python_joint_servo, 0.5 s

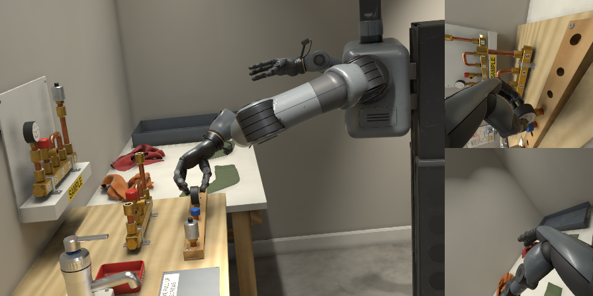R joints -42 42 51 134 -99 32 -113, 432 -386 324, 77 60 -21, 62 -78 5, 96, tips 17 -13 122, 29 106 123, 6 107 125, -18 107 121. L joints 65 52 -84 113 30 -111 71, 547 219 90, -15 69 -71, -98 -21 0, 28, tips 17 -25 124, 26 -69 125, 6 -70 125, -15 -70 121. Torso joints 662. Base. Camera 111 1616 579, 23 -94 -25, -97 -21 -10
right.servo_j([-0.729, 0.727, 0.885, 2.331, -1.720, 0.552, -1.967])
right.gripper.move(0.096)
right.move_thumb(0.017, -0.013, 0.122)
right.move_index(0.029, 0.106, 0.123)
right.move_middle(0.006, 0.107, 0.125)
right.move_ring(-0.018, 0.107, 0.121)
left.servo_j([1.134, 0.907, -1.467, 1.972, 0.532, -1.939, 1.242])
left.gripper.move(0.028)
left.move_thumb(0.017, -0.025, 0.124)
left.move_index(0.026, -0.069, 0.125)
left.move_middle(0.006, -0.070, 0.125)
left.move_ring(-0.015, -0.070, 0.121)
torso.move(0.662)
base.move(0.000, 0.000, 0.000)

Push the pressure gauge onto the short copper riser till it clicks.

right.servo_j([-0.729, 0.727, 0.885, 2.332, -1.723, 0.552, -1.964])
left.servo_j([1.110, 0.932, -1.481, 1.978, 0.507, -1.910, 1.247])
left.gripper.move(0.023)
left.move_index(0.025, -0.068, 0.124)
left.move_middle(0.006, -0.061, 0.125)
left.move_ring(-0.014, -0.062, 0.121)
